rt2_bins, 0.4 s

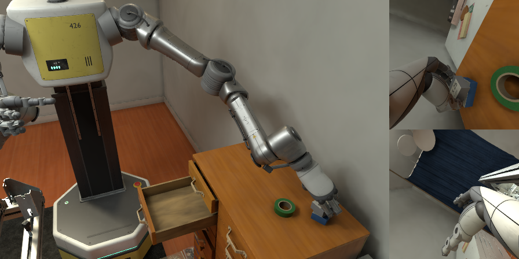R 517 -88 511, 50 85 16, 85 -51 9, 104, tips 9 -10 133, 25 112 135, 7 113 135, -11 113 131. L 800 625 192, 1 55 -84, -100 2 0, 40, tips 14 -22 134, 25 -79 135, 6 -77 135, -11 -47 61. Camera 1243 45 862, -78 30 -55, 36 93 0

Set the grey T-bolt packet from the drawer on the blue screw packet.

0 128 128 128 128 128 128 0 128 128 128 128 128 128 128 128 128 128 128 128 128 128 127 128 128 128 193 128 128 128 128 128 128 128 128 128 128 128 128
